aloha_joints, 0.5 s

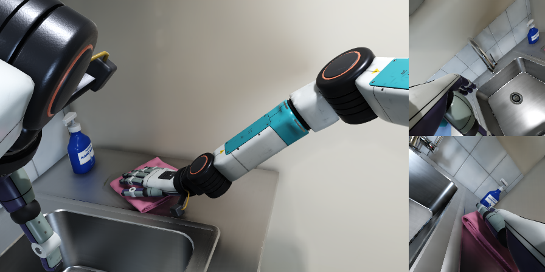R joints 68 61 -107 74 -5 -26 111, 612 -475 881, 34 -10 -93, 90 -25 36, 26, tips 57 103 74, 27 139 93, 5 150 97, -17 141 94, -40 121 81. L joints 94 16 -77 100 58 -97 78, 527 -53 1203, 0 0 -100, -100 0 0, 93, tips 15 10 122, 21 -103 119, 4 -105 123, -13 -106 119, -28 -102 98. Torso joints 503. Camera 264 107 1438, 29 -83 -49, -95 -30 -5
[1.632, 0.286, -1.345, 1.746, 1.004, -1.694, 1.357, 1.00, 0.015, 0.010, 0.122, 0.021, -0.103, 0.119, 0.004, -0.105, 0.123, -0.013, -0.106, 0.119, -0.028, -0.102, 0.098, 1.193, 1.060, -1.859, 1.292, -0.085, -0.457, 1.940, 0.28, 0.057, 0.103, 0.074, 0.027, 0.139, 0.093, 0.005, 0.150, 0.097, -0.017, 0.141, 0.094, -0.040, 0.121, 0.081, 0.503]

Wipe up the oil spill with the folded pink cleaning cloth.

[1.632, 0.283, -1.346, 1.738, 1.004, -1.691, 1.353, 1.00, 0.015, 0.010, 0.122, 0.021, -0.103, 0.119, 0.004, -0.105, 0.123, -0.013, -0.106, 0.119, -0.028, -0.102, 0.098, 1.227, 0.983, -1.909, 1.143, 0.027, -0.317, 1.854, 0.12, 0.055, 0.103, 0.074, 0.028, 0.135, 0.097, 0.005, 0.143, 0.104, -0.017, 0.137, 0.097, -0.039, 0.120, 0.081, 0.503]
